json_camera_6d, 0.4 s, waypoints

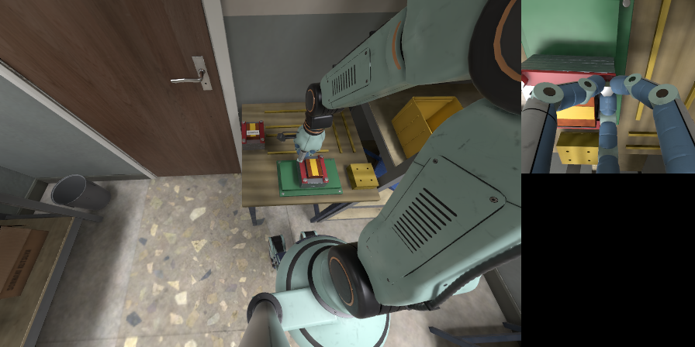R 152 -67 632, 0 42 91, 43 -82 38, 6, tips 0 -12 146, 9 6 146, -9 6 146. Base. Camera 1492, 0 -42 -91
{"arm": {"position": [0.152, -0.067, 0.632], "rotation": [-0.904, -0.385, 0.185, 0.427, -0.820, 0.382], "gripper": 0.006, "thumb": [0.000, -0.012, 0.146], "index": [0.009, 0.006, 0.146], "middle": [-0.009, 0.006, 0.146]}, "base": [0.000, 0.000, 0.000]}

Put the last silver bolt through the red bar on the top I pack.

{"arm": {"position": [0.152, -0.065, 0.636], "rotation": [-0.904, -0.386, 0.183, 0.427, -0.821, 0.380], "gripper": 0.006, "thumb": [0.000, 0.002, 0.138], "index": [-0.009, -0.005, 0.132], "middle": [0.009, -0.005, 0.133]}, "base": [0.000, 0.000, 0.000]}
